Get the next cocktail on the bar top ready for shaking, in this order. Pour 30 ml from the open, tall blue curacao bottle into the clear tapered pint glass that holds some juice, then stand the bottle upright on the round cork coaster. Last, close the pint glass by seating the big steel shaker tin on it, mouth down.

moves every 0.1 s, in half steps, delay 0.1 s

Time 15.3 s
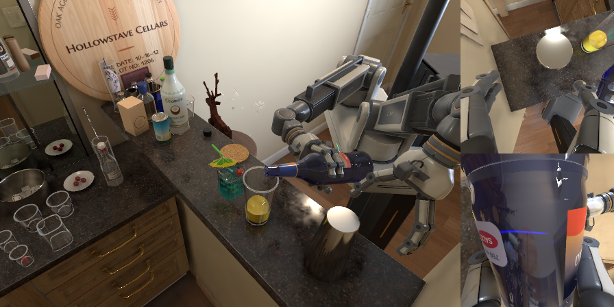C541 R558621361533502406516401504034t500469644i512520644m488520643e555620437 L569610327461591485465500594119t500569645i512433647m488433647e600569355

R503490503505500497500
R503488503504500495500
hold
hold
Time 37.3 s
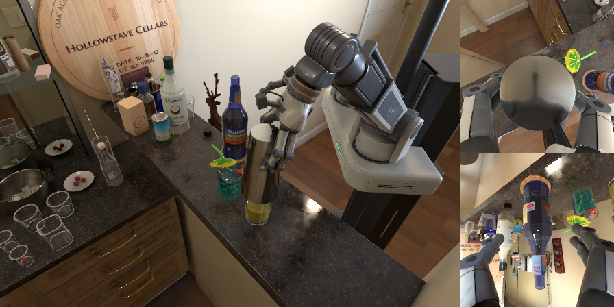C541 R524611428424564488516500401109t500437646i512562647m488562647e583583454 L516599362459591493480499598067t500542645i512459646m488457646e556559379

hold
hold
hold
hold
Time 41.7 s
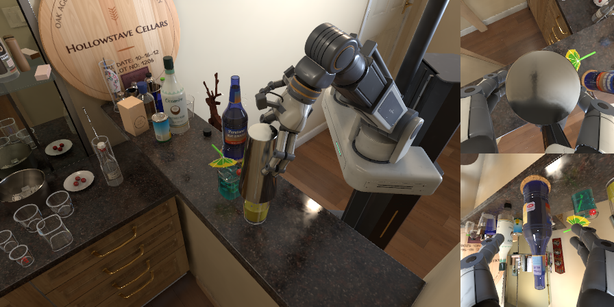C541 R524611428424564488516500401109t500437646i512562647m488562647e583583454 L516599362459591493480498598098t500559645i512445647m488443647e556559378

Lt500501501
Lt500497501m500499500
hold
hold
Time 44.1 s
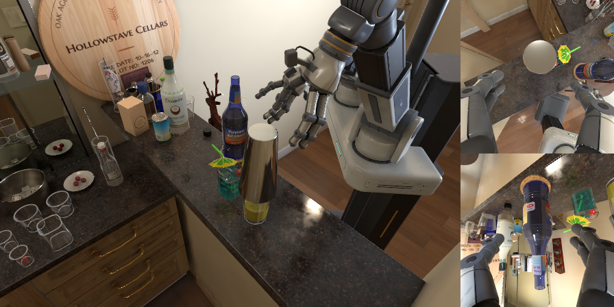C541 R524611428424564488516500401109t500437646i512562647m488562647e583583454 L527579364459591493480498598108t500563646i512439647m488438647e565542379

hold
hold
hold
hold
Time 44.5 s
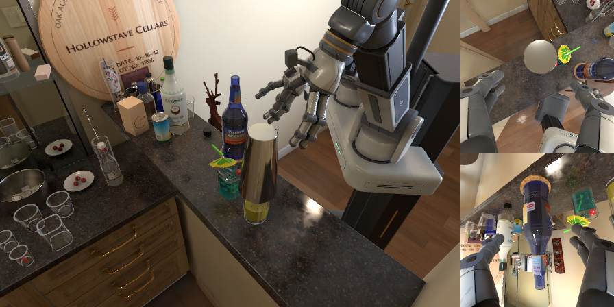C541 R524611428424564488516500401109t500437646i512562647m488562647e583583454 L528579364459591493480498598108t500563646i512439647m488438647e565542379

hold
hold
hold
hold
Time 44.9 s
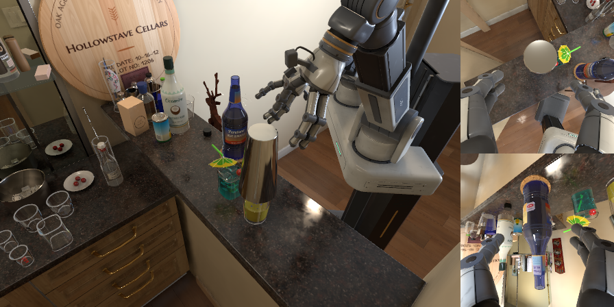C541 R524611428424564488516500401109t500437646i512562647m488562647e583583454 L528579364459591493480498598108t500563646i512439647m488438647e565542379

hold
hold
hold
hold
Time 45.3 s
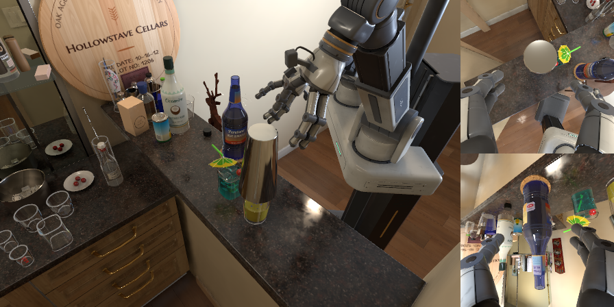C541 R524611428424564488516500401109t500437646i512562647m488562647e583583454 L528579364459591493480498598108t500563646i512439647m488438647e565542379

hold
hold
hold
hold
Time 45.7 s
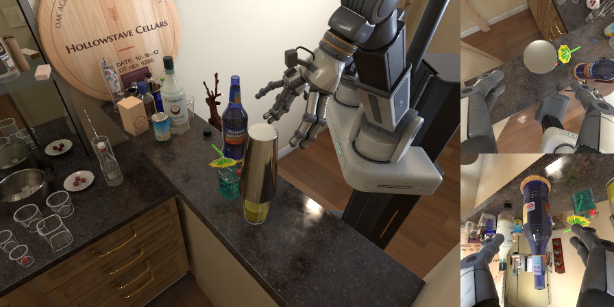C541 R524611428424564488516500401109t500437646i512562647m488562647e583583454 L528579364459591493480498598108t500563646i512439647m488438647e565542379

done
